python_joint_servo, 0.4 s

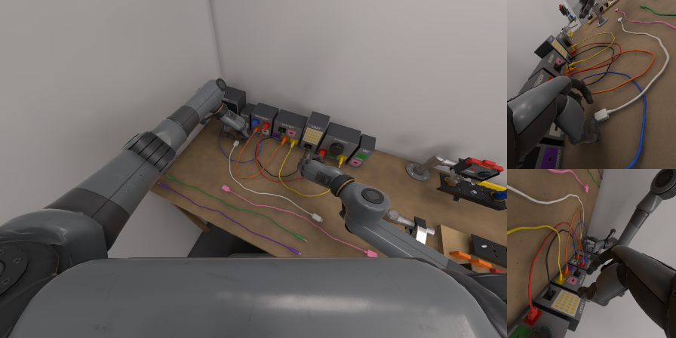R joints -28 63 -23 134 -45 -14 10, 447 -199 958, 90 -19 -38, 22 98 2, 13, tips 25 24 124, 26 72 125, 6 35 77, -12 33 68. L joints 60 17 -36 39 86 -82 -84, 642 71 843, -4 -4 -100, 20 98 -5, 17, tips 17 -23 108, 26 -69 109, 6 -44 75, -13 -40 66. Torso joints 687. Base. Head 0 58. Camera 119 0 1427, 53 0 -85, 0 -100 0
right.servo_j([-0.490, 1.098, -0.400, 2.336, -0.781, -0.249, 0.176])
right.gripper.move(0.013)
right.move_thumb(0.025, 0.024, 0.124)
right.move_index(0.026, 0.072, 0.125)
right.move_middle(0.006, 0.035, 0.077)
right.move_ring(-0.012, 0.033, 0.068)
left.servo_j([1.041, 0.292, -0.627, 0.679, 1.498, -1.429, -1.461])
left.gripper.move(0.017)
left.move_thumb(0.017, -0.023, 0.108)
left.move_index(0.026, -0.069, 0.109)
left.move_middle(0.006, -0.044, 0.075)
left.move_ring(-0.013, -0.040, 0.066)
torso.move(0.687)
base.move(0.000, 0.000, 0.000)
head.move(-0.001, 1.014)

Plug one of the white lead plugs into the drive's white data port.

right.servo_j([-0.489, 1.099, -0.401, 2.337, -0.780, -0.251, 0.176])
right.move_ring(-0.013, 0.033, 0.068)
left.servo_j([1.014, 0.304, -0.625, 0.716, 1.487, -1.403, -1.423])
left.gripper.move(0.018)
left.move_middle(0.006, -0.044, 0.074)
